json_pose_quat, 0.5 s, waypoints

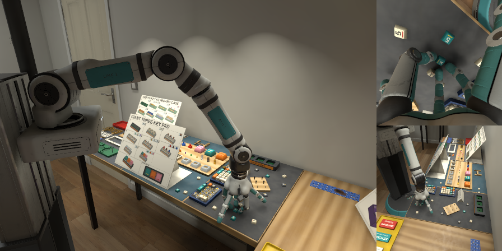R 646 -119 15, 0 0 -100, -21 98 0, 27, tips 0 -21 147, 113 -37 129, 12 17 147, -13 18 147, -113 -37 129. Base. Camera 255 -787 644, 26 90 -34, 96 -29 -2
{"arm": {"position": [0.646, -0.119, 0.015], "rotation": [0.002, 0.104, -0.995, -0.002], "gripper": 0.027, "thumb": [0.000, -0.021, 0.147], "index": [0.113, -0.037, 0.129], "middle": [0.012, 0.017, 0.147], "ring": [-0.013, 0.018, 0.147], "little": [-0.113, -0.037, 0.129]}, "base": [0.000, 0.000, 0.000]}

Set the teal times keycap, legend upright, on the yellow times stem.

{"arm": {"position": [0.646, -0.119, 0.014], "rotation": [0.001, 0.104, -0.995, -0.001], "gripper": 0.017, "thumb": [0.000, -0.016, 0.147], "middle": [0.009, 0.013, 0.147], "ring": [-0.010, 0.014, 0.147], "little": [-0.113, -0.036, 0.129]}}
